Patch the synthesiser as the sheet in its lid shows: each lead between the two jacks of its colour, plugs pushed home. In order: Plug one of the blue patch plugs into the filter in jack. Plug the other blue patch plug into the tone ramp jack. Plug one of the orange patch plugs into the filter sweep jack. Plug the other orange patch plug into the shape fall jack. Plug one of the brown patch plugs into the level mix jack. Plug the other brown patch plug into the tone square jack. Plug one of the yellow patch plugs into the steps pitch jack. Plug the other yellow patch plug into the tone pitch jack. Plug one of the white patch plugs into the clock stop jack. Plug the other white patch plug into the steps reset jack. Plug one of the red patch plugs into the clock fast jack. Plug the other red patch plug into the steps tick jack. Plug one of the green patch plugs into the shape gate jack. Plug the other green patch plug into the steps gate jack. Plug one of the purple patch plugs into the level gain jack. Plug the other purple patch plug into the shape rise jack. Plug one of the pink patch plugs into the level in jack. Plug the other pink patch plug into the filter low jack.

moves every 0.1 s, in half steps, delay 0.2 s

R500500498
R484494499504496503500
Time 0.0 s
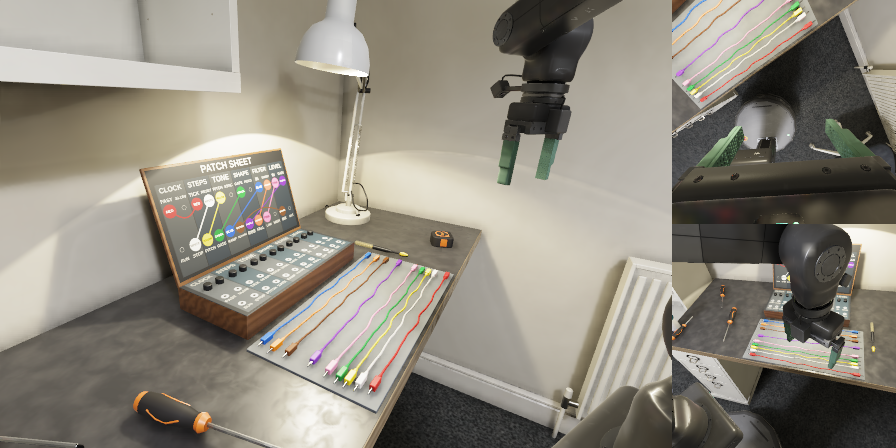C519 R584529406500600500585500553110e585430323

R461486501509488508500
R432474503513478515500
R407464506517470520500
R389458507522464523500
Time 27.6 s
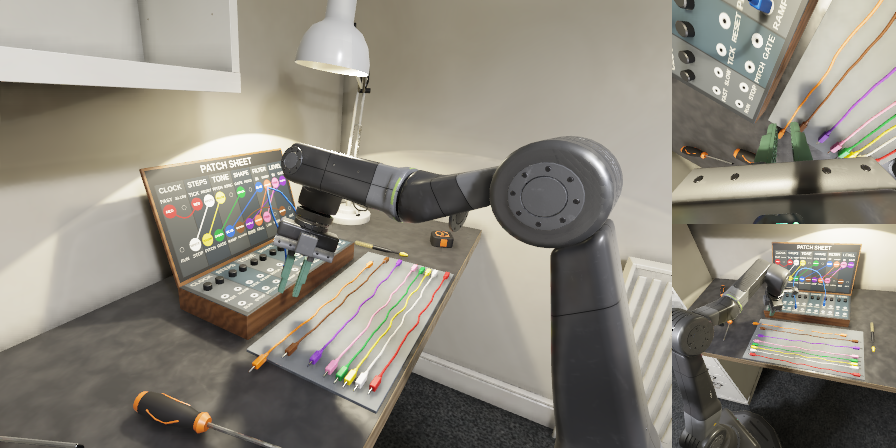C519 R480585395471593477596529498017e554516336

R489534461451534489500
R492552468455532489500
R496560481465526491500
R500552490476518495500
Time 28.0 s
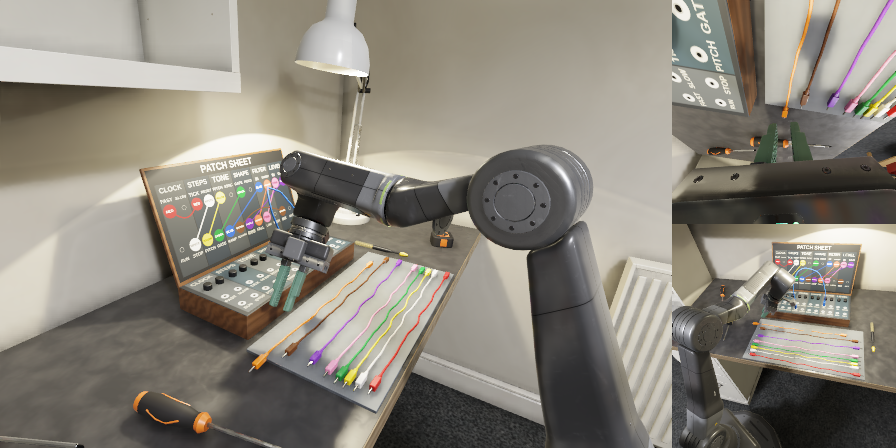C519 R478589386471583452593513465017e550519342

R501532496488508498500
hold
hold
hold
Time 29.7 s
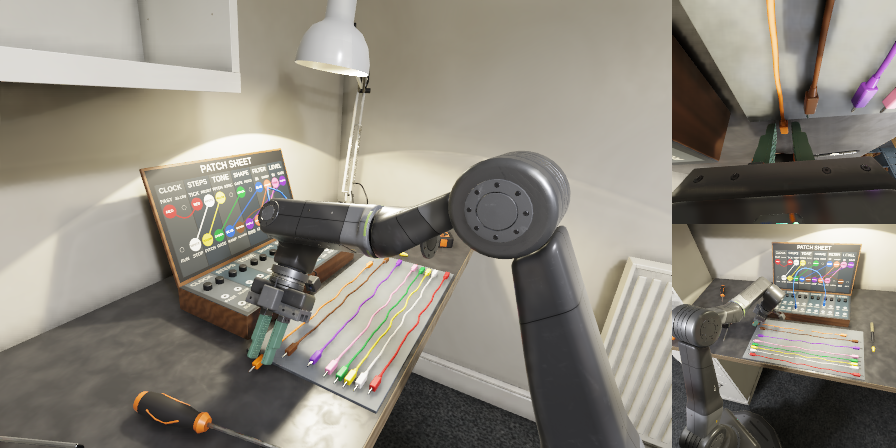C519 R471605374472582450588500452020e545521340

hold
R500500498
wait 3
R502482500495500503500
R505468505489500506500
R513474519489500506500
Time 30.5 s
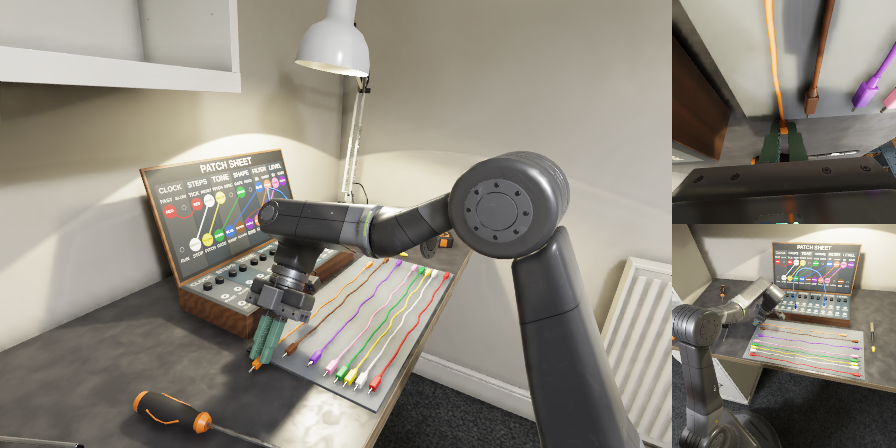C519 R470605374472581449588500452010e545521340

R519492530493500505500
R521500537495500505500
R522502535495500503500
R519510530496500501500
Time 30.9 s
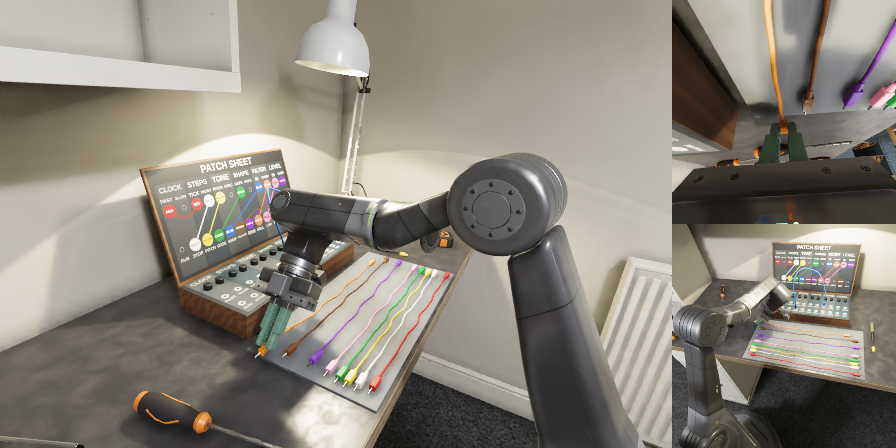C519 R473601379469577444587500452010e546522343

R514516521498500502510
R508512510498500502506
hold
hold
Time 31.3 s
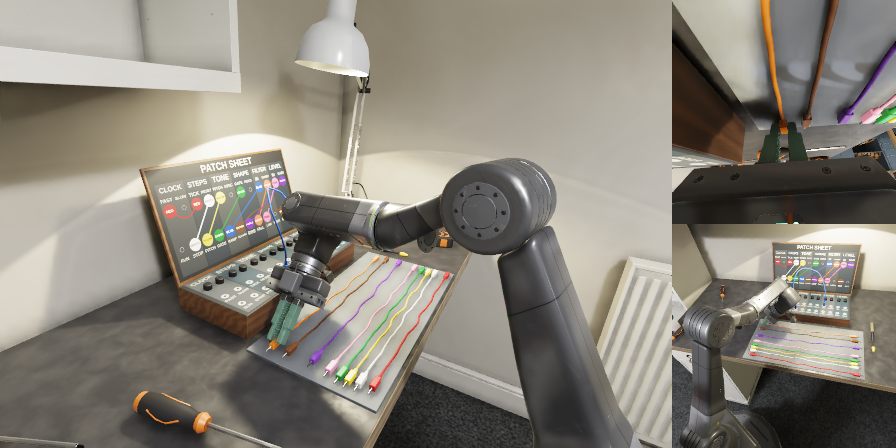C519 R476604385467575442587501452010e546524348

hold
hold
R502496500
R506486509
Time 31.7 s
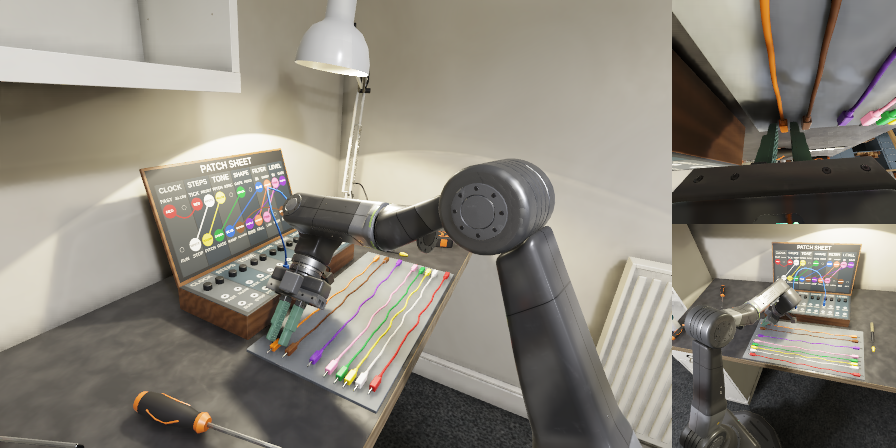C519 R476604385467574442587500452016e546524348

R513476519
R519472528
R520476532
R518484532
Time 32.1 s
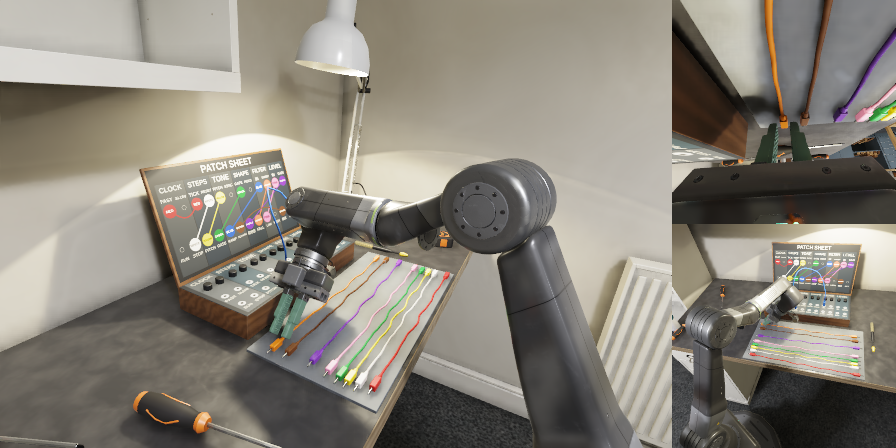C519 R478601388467574442587500451016e547524349

R517490528
R511492516
R505496505
hold
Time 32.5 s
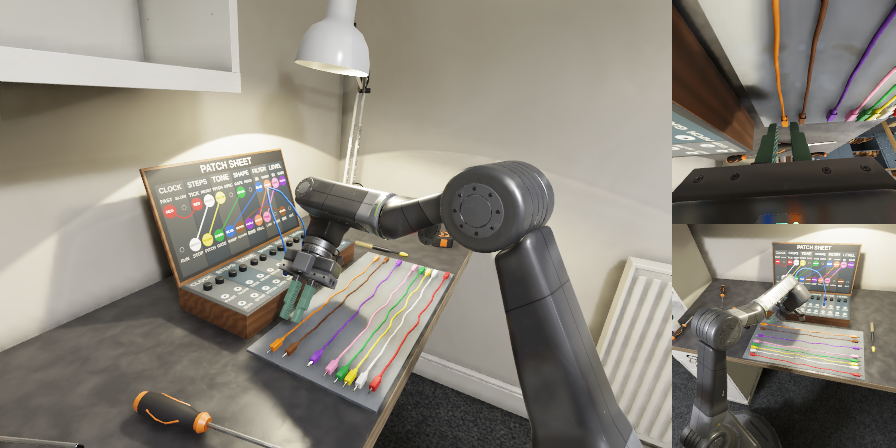C519 R482598394467574442587500452016e548525352

hold
R507496507510490502500
R515492519517478505500
R521488530527468507500
R527490538533460508500
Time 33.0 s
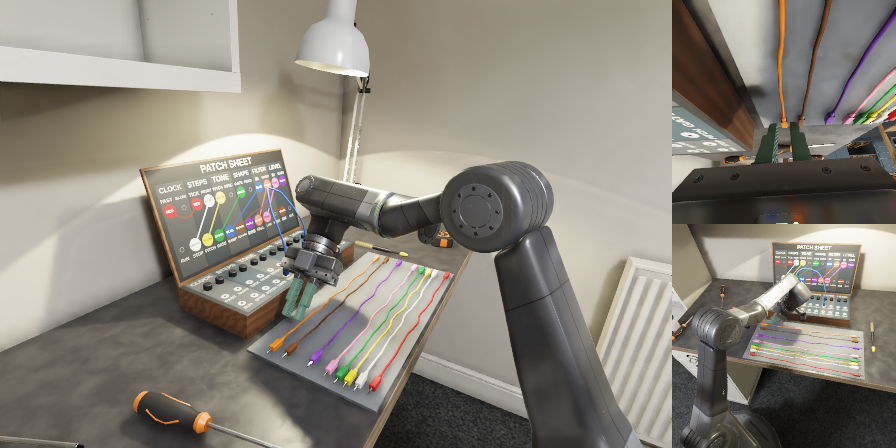C519 R483597396470577443590503456016e548525353

R528486542537456509500
R528486544539454510500
R528484546539454510500
R528484546539454510500
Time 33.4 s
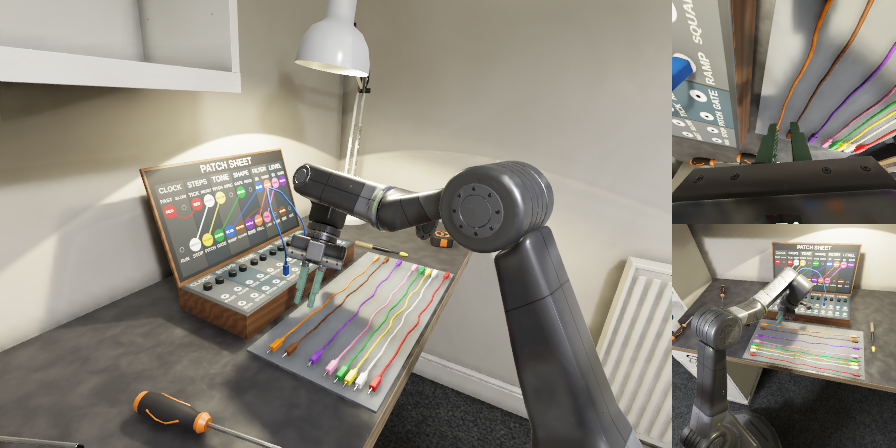C519 R488595404479587455598517486016e548525352

R528484546539454512500
R526484546539452510500
R525484548539452510500
R523484547539454510500
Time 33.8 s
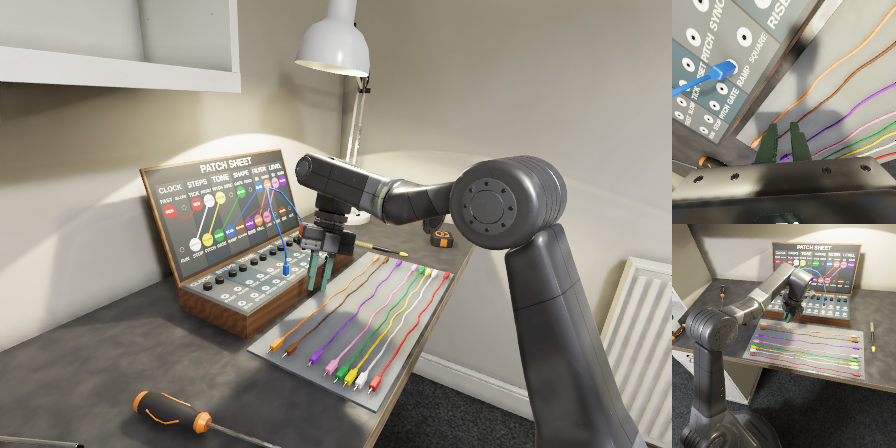C519 R493592414484595475594523525016e550523350

R525482548539454510500
R525480548539452510500
R527484548536450505500
R527484548533448500500
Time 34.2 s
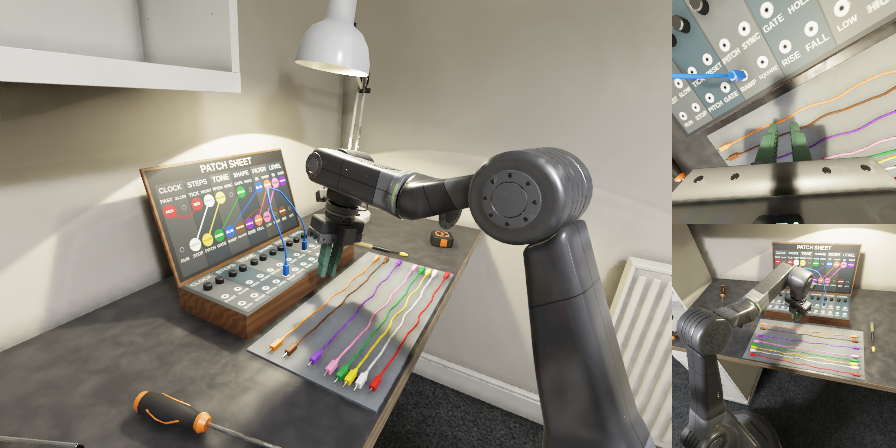C519 R498588425481598497577516562016e554520346

R529488548528448493500
R531490551525446487500
R533496549522446480500
R535498550517448473500
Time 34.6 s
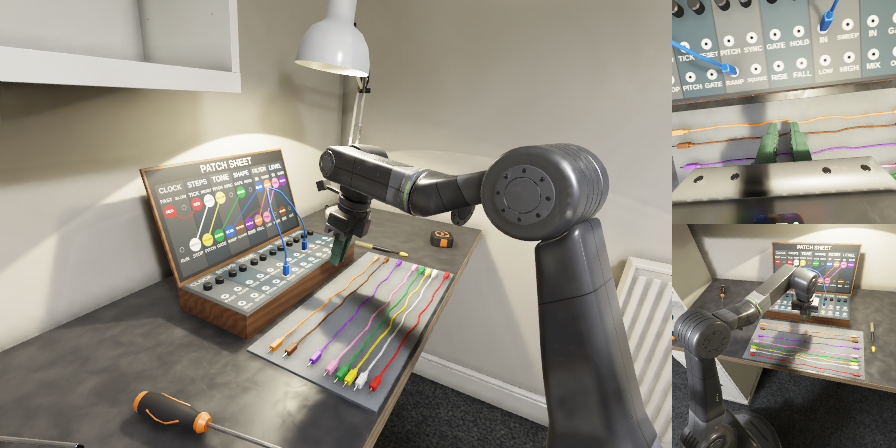C519 R504585435481598512548499588016e557519346

R536498548514450468500
R534502547511452465500
R534502545511454463500
R534502545512454461500
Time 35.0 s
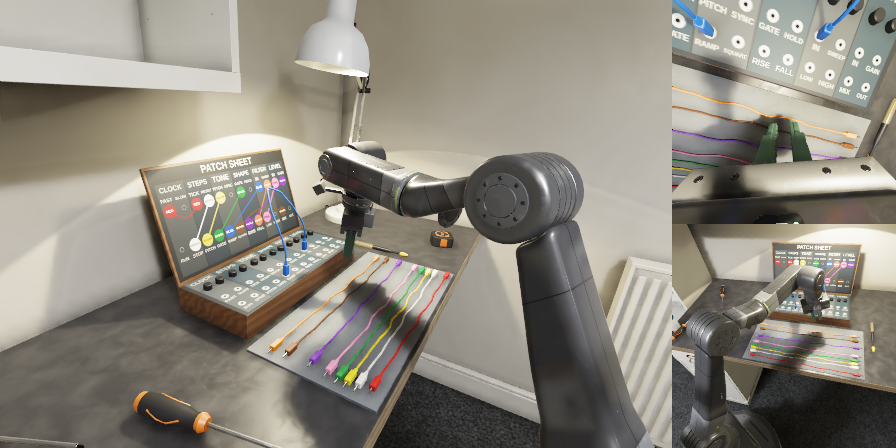C519 R511585446495598519509482598016e555522351

R534500545512454461500
R534498547512454461500
R534500547512454461500
R533500549512454461500
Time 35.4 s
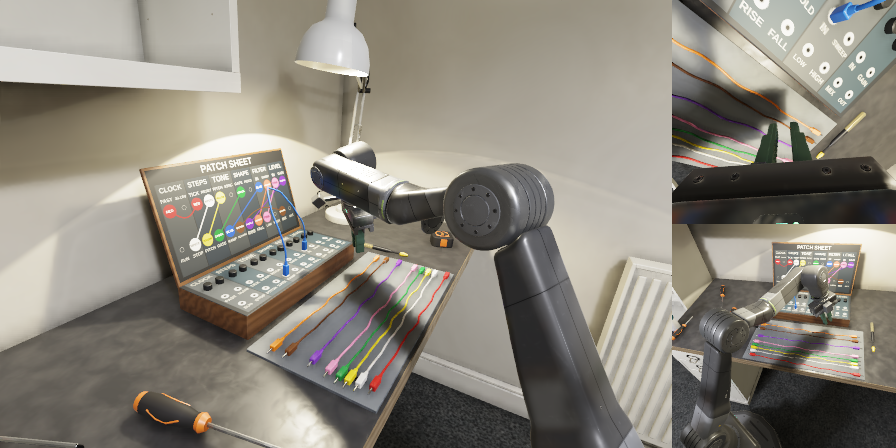C519 R518586456514595528470477593016e551527357

R532502547512454461500
R530508545510454461500
R525524538510454461500
R518542532511458465500
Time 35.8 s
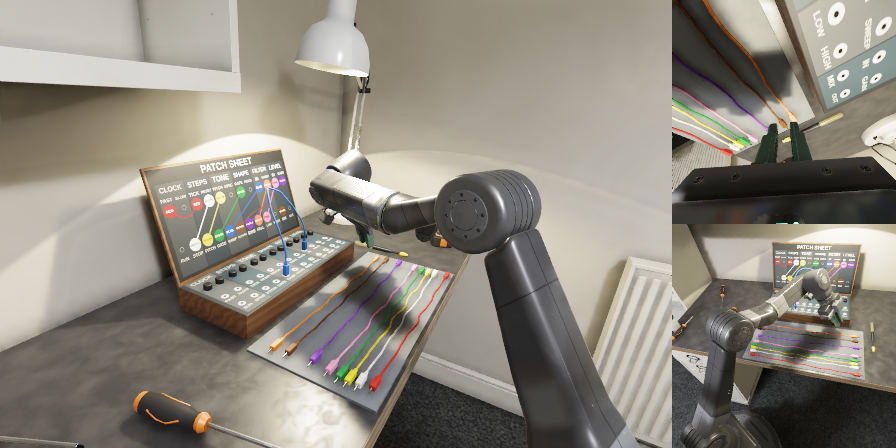C519 R525586467528586542435484575016e549529360

R511550518509466473500
R505546507506476481500
R502528502504488491500
hold
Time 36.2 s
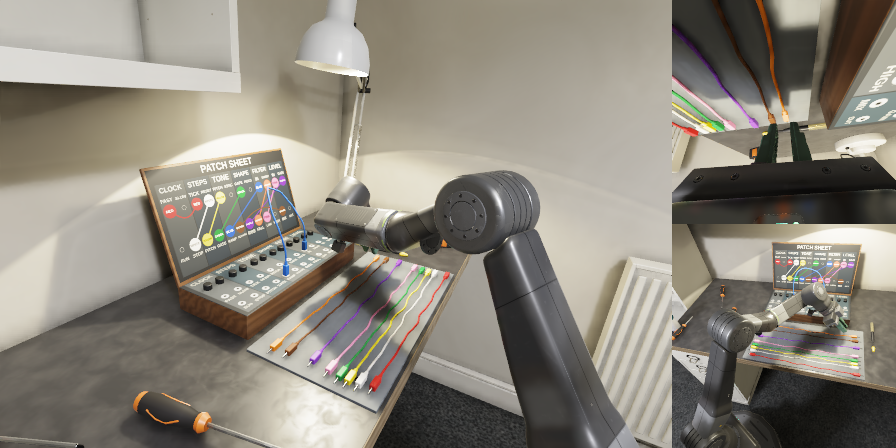C519 R528595473533576556415498553016e549530361

R502500498
R500498498500500500500
R502498500
R509502514
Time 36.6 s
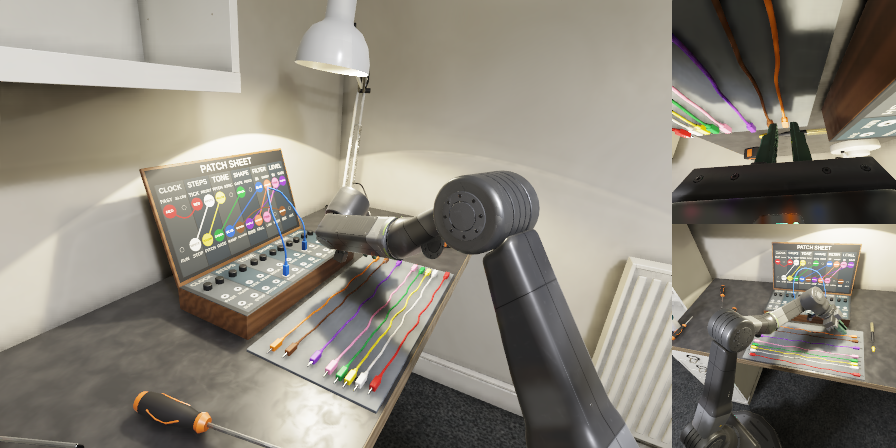C519 R528598473534574558413500550016e549530361

R519508528500498500500
R522514535
R520516534
R517520528
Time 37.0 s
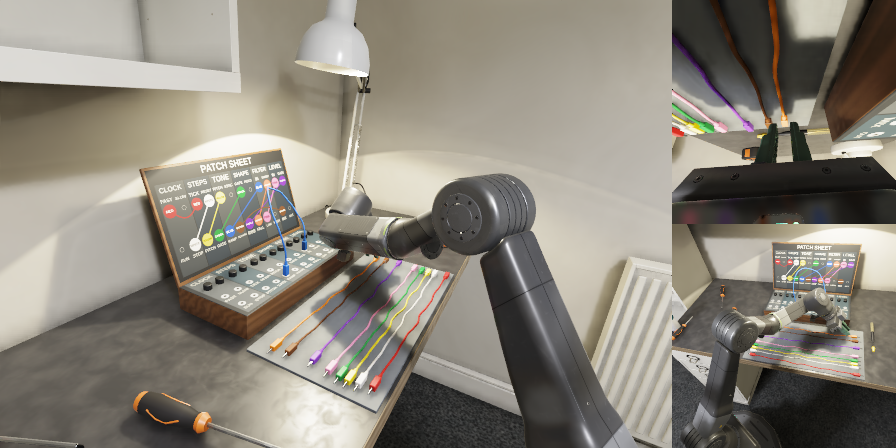C519 R531599477533574558413500549016e549531363

R514524521
R506516509
R502506502
hold
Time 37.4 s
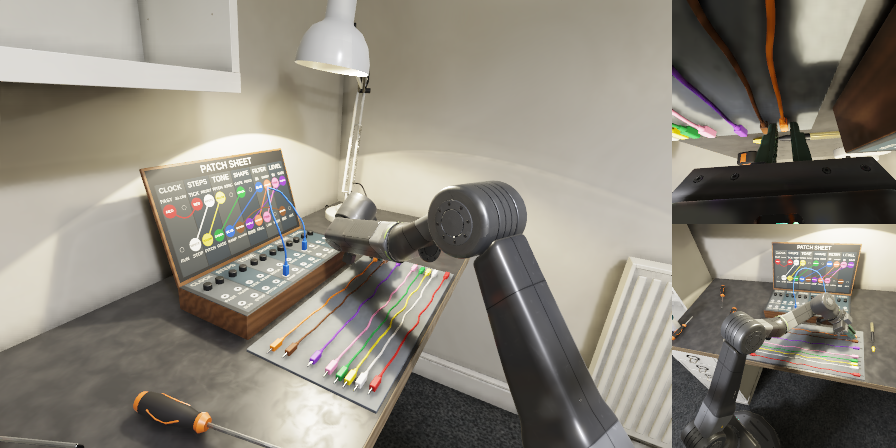C519 R534604483533574558413500549016e550535368

R500498498500498502484
hold
R502498498500500500500
hold
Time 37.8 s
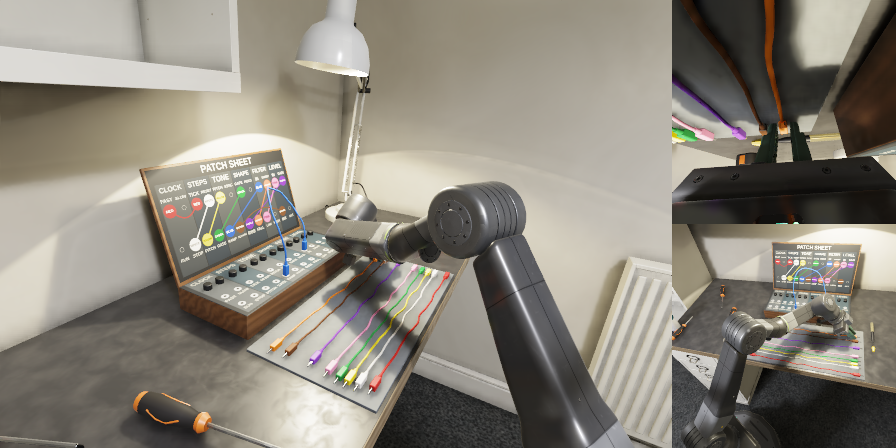C519 R534604483532574558413500548016e550535368

hold
hold
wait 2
R500476498498508510500
R499452496494516521500
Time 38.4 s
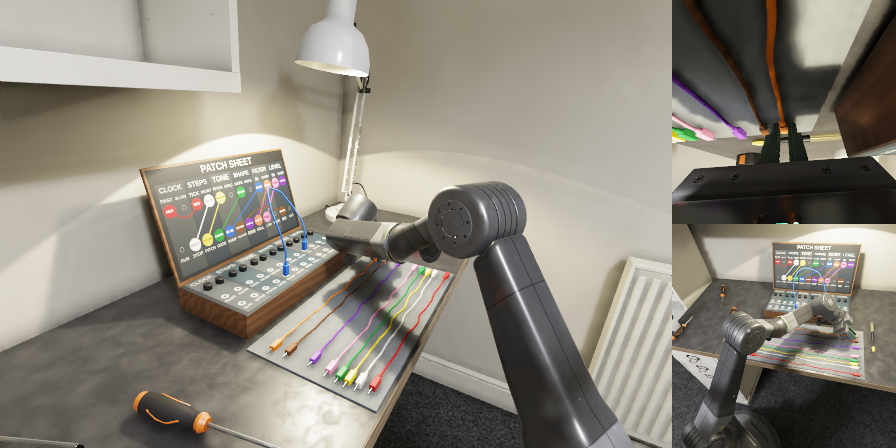C519 R534604483533574558413500549010e550535368

R496432491492524533500
R491432486488530542500
R485444481487534546500
R480460478487534548500
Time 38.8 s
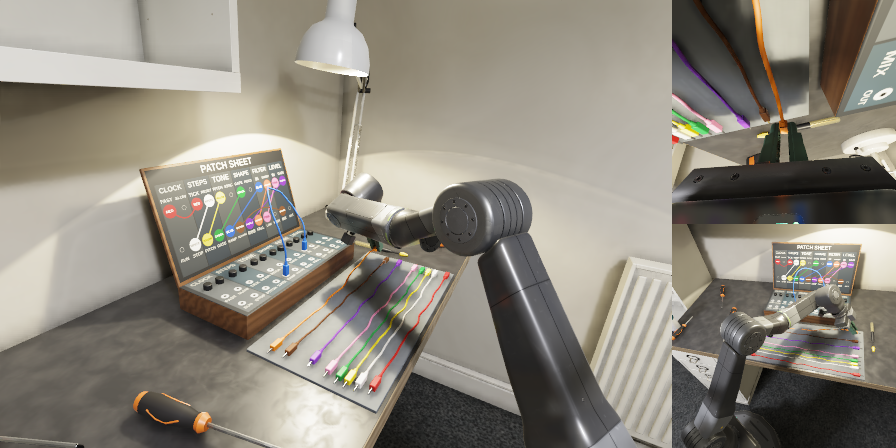C519 R533594482526582551421488560010e551534368

R477478473487536548500
R475490471487536548500
R473496470487534548500
R473494470487534548500
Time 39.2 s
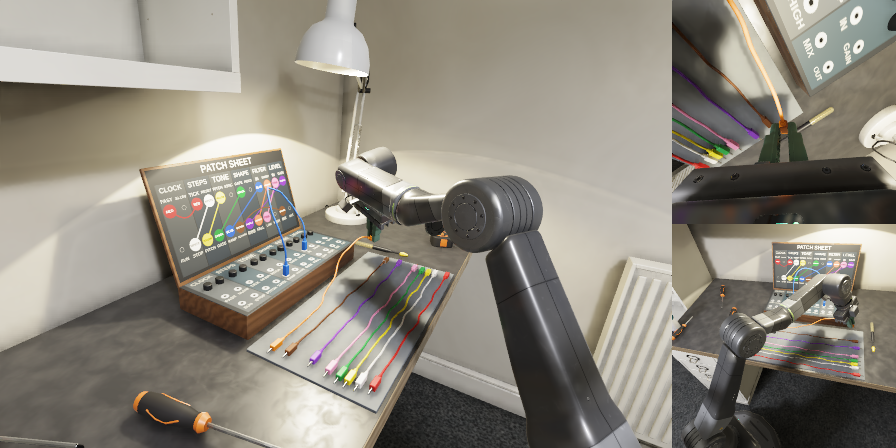C519 R529587477506592538447471580010e554532368

R473492470487536548500
R473494472487536548500
R472492474487536548500
R473492472487534548500
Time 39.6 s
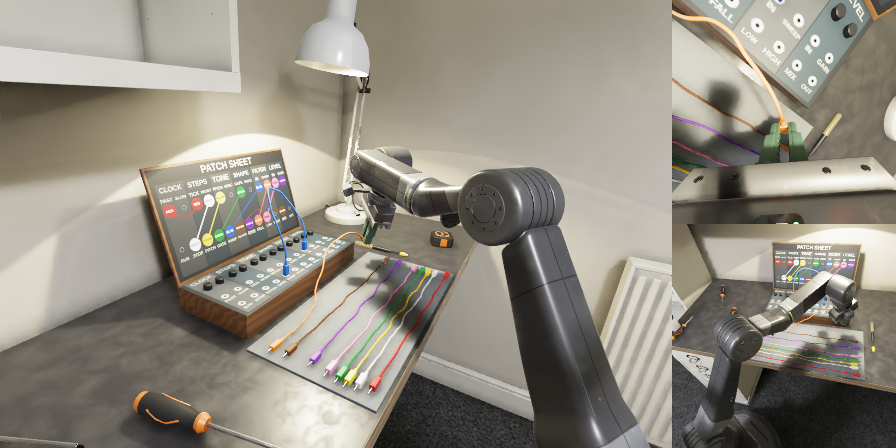C519 R523587471481594530482466592010e559529365

R473490472489534549500
R472490474489534549500
R474488475487536548500
R472488478487534548500
